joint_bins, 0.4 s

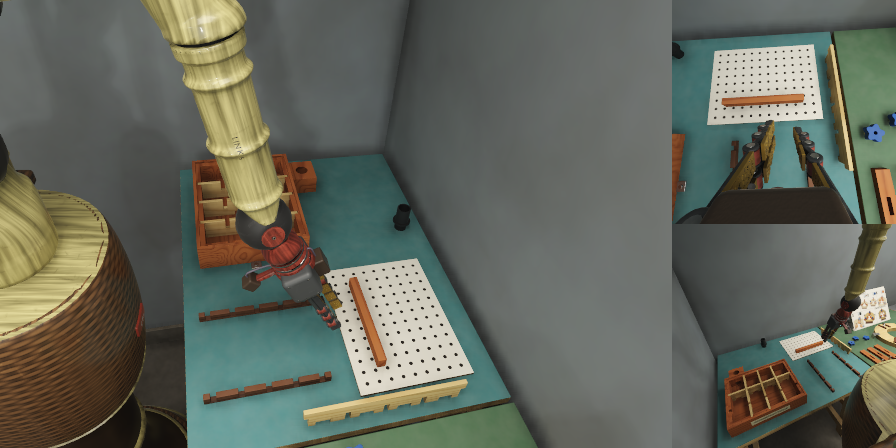R joints 8 20 32 116 -27 -14 14, 553 -41 1003, 42 5 -91, 10 -99 -1, 30. Torso joints 407. Base. Camera 432 -581 1743, 15 72 -68, 99 -14 8

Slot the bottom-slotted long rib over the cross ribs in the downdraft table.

161 165 86 124 49 128 176 57 128 128 128 128
